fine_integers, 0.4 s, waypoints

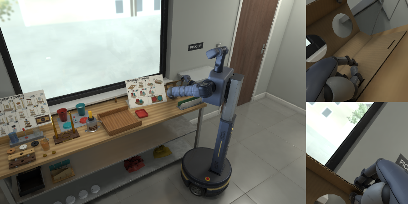R 526 -365 985, 70 -44 -56, 48 -29 83, 3, tips 16 40 123, 19 57 125, 4 58 125, -12 57 122, -28 59 108. L 532 -211 804, 7 -39 -92, -38 84 -39, 0, tips 33 -78 95, 29 -110 121, 6 -40 64, -10 -37 59, -22 -38 54. Base. Camera -381 1742 2041, 45 -73 -51, -85 -53 1
52633,-36539,98487,19409,10855,5702,255,1588,4020,12290,1940,5740,12454,445,5810,12533,-1201,5657,12167,-2751,5859,10829,53211,-21074,80415,6167,-30009,6330,0,3310,-7776,9455,2872,-10962,12121,566,-4043,6433,-987,-3750,5854,-2191,-3763,5411,0,0,0

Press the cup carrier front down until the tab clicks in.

52702,-36588,100536,19460,10824,5704,3346,1489,1928,12431,1978,7672,12566,456,7365,12546,-1208,7633,12179,-2855,7413,10930,53193,-20908,79656,6227,-30082,5916,0,3222,-7676,9453,2681,-9959,12522,569,-4044,6424,-993,-3775,5824,-2172,-3765,5411,5,-2,1
